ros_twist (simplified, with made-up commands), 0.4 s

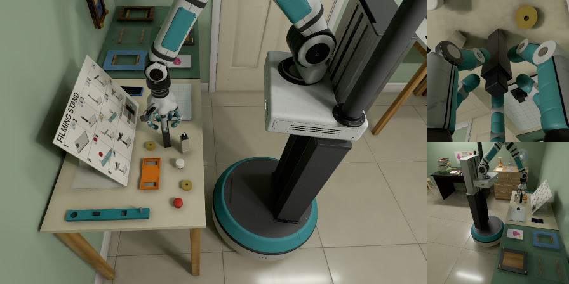R 508 104 887, 0 0 -100, 29 -96 0, 48, tips 0 -29 147, 31 -10 147, 19 27 147, -21 28 146, -31 -10 147. Base. Camera 290 772 1647, 3 -62 -78, -99 -11 5

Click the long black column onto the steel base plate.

twist: {linear: {x: 0.001, y: 0.001, z: -0.023}, angular: {x: 0.00, y: 0.00, z: 0.00}}
gripper: {position: 0.033}
thumb: {thumb_x: 0.000, thumb_y: 0.019, thumb_z: 0.000}
index: {index_x: -0.014, index_y: 0.006, index_z: 0.000}
middle: {middle_x: -0.006, middle_y: -0.012, middle_z: 0.000}
ring: {ring_x: 0.005, ring_y: -0.012, ring_z: 0.003}
little: {little_x: 0.017, little_y: 0.005, little_z: 0.000}
cmd_vel: {linear: {x: 0.000, y: 0.000}, angular: {z: 0.000}}
